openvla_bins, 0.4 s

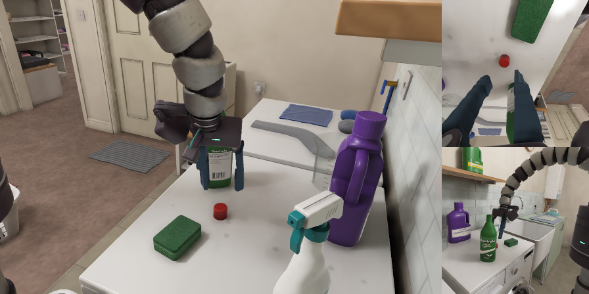R -29 83 707, 0 74 68, -100 -7 7, 62. Camera 500, 3 -88 -47

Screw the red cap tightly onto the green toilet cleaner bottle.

129 135 130 128 128 128 137
